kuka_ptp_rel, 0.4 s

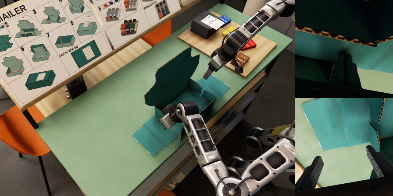R joints 100 6 -100 91 86 -79 91, 451 48 97, 26 1 -97, 10 99 4, 80. L joints 32 66 -35 110 58 -70 28, 483 342 23, 47 -5 -88, 10 99 0, 2. Torso joints 383. Base. Camera 183 797 925, 38 -44 -81, -76 -65 0

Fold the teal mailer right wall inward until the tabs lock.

R: PTP_REL {A1 -5.81, A2 20.29, A3 -2.16, A4 14.17, A5 -6.47, A6 16.99, A7 -2.08}
L: PTP_REL {A1 0.19, A2 -0.23, A3 -0.12, A4 0.01, A5 -0.32, A6 -0.35, A7 0.32}
L: GRIP(0.4)
